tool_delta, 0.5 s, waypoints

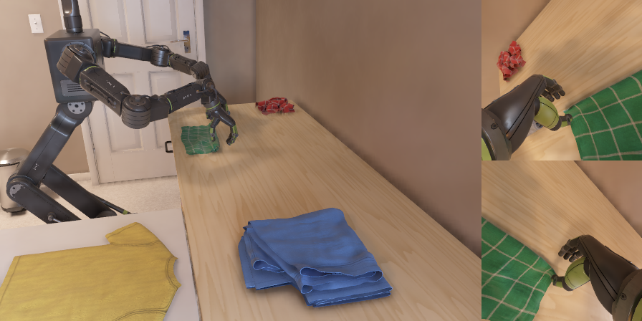R -87 593 1523, -22 97 -5, 95 23 20, 45, tips 15 17 124, 21 76 125, 4 77 125, -13 77 122, -27 79 109. L -128 594 1804, -23 97 -3, -95 -23 -22, 44, tips 15 -17 124, 21 -76 125, 4 -76 125, -13 -77 121, -28 -79 109. Base. Camera 1423, -1 41 91, 100 2 0

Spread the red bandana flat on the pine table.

R500501492500500500499t500500500i500500500m500500500r500500500l500500500 L500500492500500500501t500501500i500500500m500500500r500500500l500501500 B500500500
